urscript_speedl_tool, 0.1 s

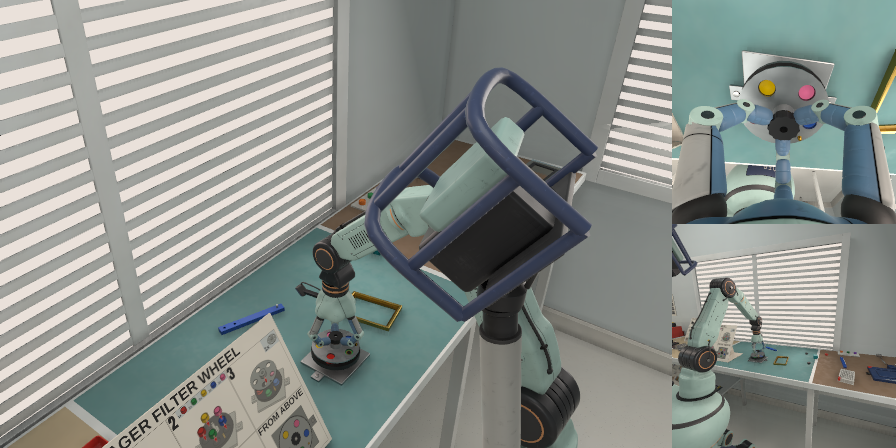R 6 956 1018, 1 100 0, 85 0 52, 27, tips 0 -22 131, 18 10 132, -20 10 132. Base. Camera 1017, 0 53 85, 100 -1 0

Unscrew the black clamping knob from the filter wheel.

speedl(in_tool([0.000, 0.000, 0.000, 0.01, -0.07, -2.23]), a=5)
rq_move(232)
set_thumb([0.000, 0.000, 0.000])
set_index([0.000, 0.000, 0.000])
set_middle([0.003, 0.009, 0.010])
set_base([0.000, 0.000, 0.00])
